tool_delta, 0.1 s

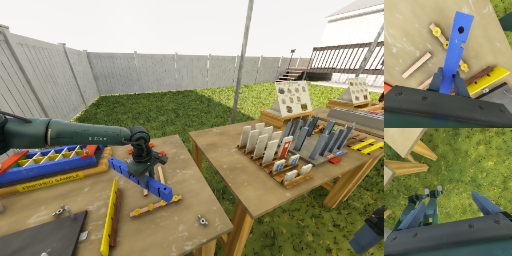R 403 336 119, 0 100 0, 99 0 -17, 110. L -175 425 368, 1 100 -1, -51 0 -86, 26. Base. Head 9 26. Camera 553, 0 44 90, 100 0 0

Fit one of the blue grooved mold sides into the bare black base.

R500500500 L465543487500499485474 B500500500
